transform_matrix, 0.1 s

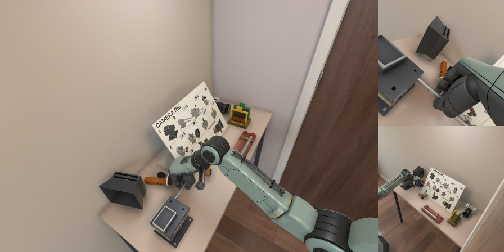R 705 300 76, 0 1 -100, 81 59 1, 6, tips 19 40 148, 28 66 151, 5 64 148, -16 62 146. Base. Camera 310 420 704, 71 -31 -63, -47 -88 -10
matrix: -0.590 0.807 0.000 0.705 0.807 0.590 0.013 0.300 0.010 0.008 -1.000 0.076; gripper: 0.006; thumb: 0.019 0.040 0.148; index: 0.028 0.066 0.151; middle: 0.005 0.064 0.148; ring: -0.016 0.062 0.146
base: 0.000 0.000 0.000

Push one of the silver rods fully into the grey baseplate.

matrix: -0.590 0.807 0.000 0.694 0.807 0.590 0.013 0.321 0.011 0.007 -1.000 0.076; gripper: 0.000; thumb: 0.023 0.076 0.133; index: 0.026 0.042 0.140; middle: 0.006 0.055 0.143; ring: -0.015 0.057 0.144
